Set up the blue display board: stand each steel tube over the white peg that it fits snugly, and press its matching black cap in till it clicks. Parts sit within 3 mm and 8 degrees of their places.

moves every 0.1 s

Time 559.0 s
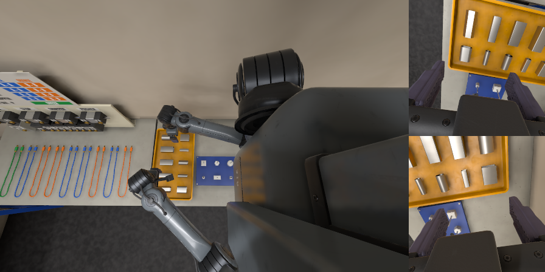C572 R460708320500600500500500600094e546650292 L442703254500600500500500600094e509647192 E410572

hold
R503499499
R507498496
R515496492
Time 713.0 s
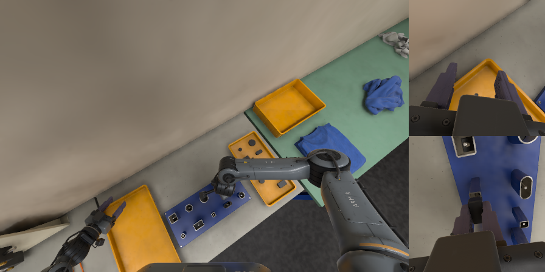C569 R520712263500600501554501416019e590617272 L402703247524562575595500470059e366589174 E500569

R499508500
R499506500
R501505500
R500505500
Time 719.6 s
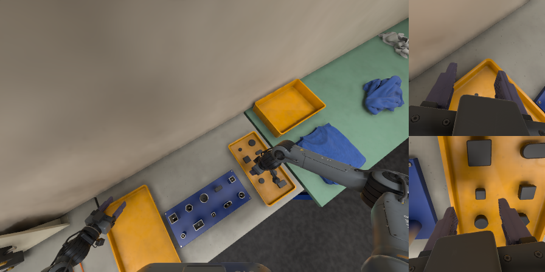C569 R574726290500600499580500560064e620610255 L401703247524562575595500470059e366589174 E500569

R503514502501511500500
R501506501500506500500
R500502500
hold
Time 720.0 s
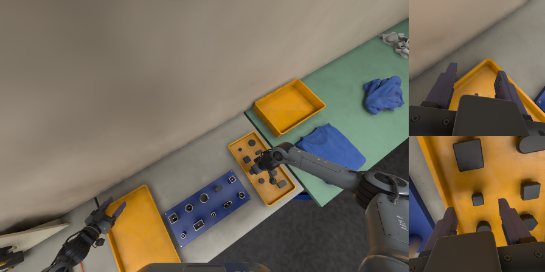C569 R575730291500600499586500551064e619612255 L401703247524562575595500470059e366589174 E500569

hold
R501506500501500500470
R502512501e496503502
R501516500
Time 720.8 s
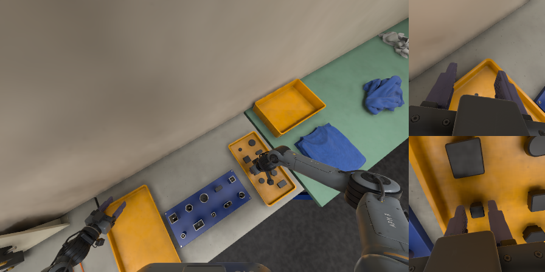C569 R575739291500600500586500552034e615616256 L401703247524562575595500470059e366589174 E500569

R501501500
R501500500500500500466
R500500500
hold
hold
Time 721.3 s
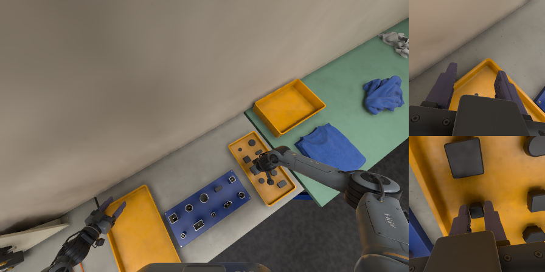C569 R575739291500600500586500552019e615616255 L401703247524562575595500470059e366589174 E500569

hold
hold
hold
hold
R500493500
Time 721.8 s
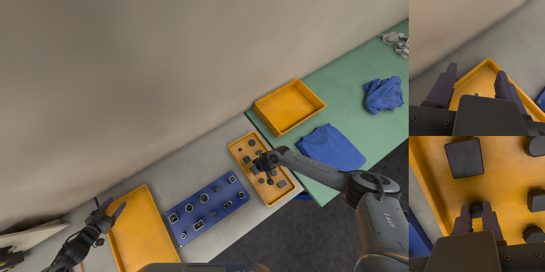C569 R575739291500600500586500552019e615616256 L401703247524562575595500470059e366589174 E500569

R500485499
R497474497
R492464492
R484460485e515483498
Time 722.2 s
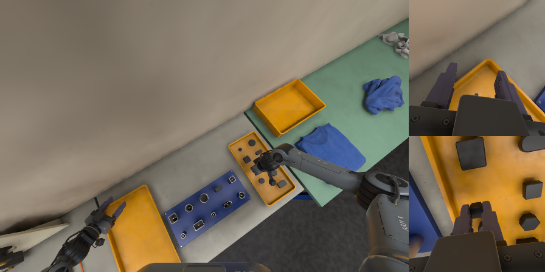C569 R574728289500600501586500551019e621611254 L401703247524562575595500470059e366589174 E500569

R476463478
R468473471
R464484466
R461493463500499500500
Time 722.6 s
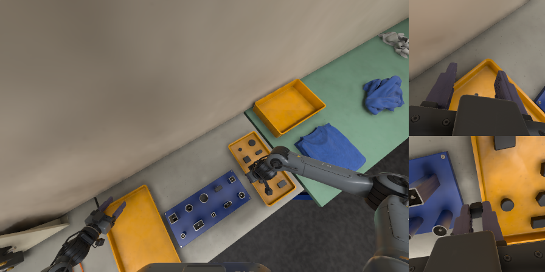C569 R561715277500600500586500552019e622609254 L401703247524562575595500470059e366589174 E500569

R461498463
R461500463e479518506
R461500463e476519507
R461500465
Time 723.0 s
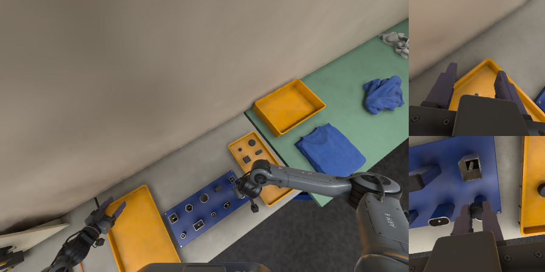C569 R544715261500600501585500552019e614617256 L401703247524562575595500470059e366589174 E500569

R461501464
R461501464
R462500464
R464500466500499500500
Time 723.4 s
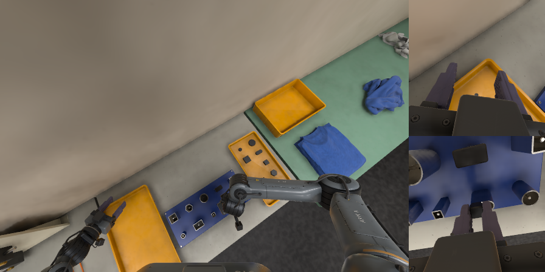C569 R527715244500600501585500552019e599628256 L401703247524562575595500470059e366589174 E500569

R467501469e462519499
R474503475
R481504482
R490505490
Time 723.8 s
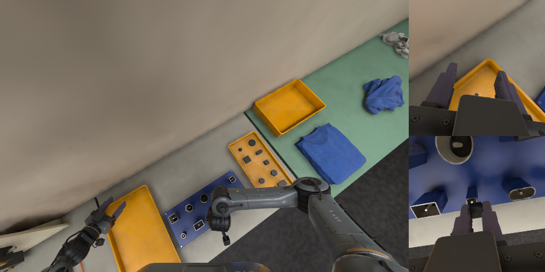C569 R515716233500600501585500553019e586635254 L401703247524562575595500470059e366589174 E500569

R496505496
R499503499
hold
hold
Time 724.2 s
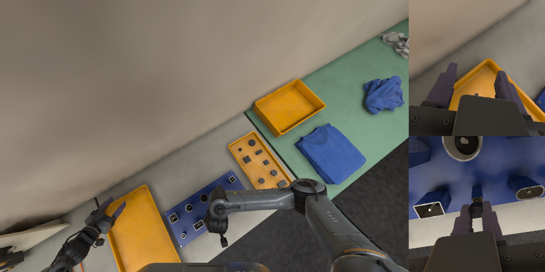C569 R514717232500600501585500553019e584636253 L401703247524562575595500470059e366589174 E500569

hold
R501503500
R501506500499499500500
R501507500
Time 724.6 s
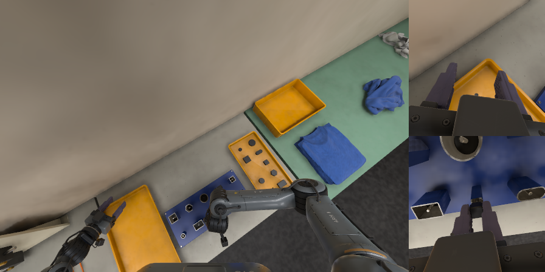C569 R514719232500600500584500554019e585636253 L401703247524562575595500470059e366589174 E500569

R501506501
R500505500
R500505499
R500506500
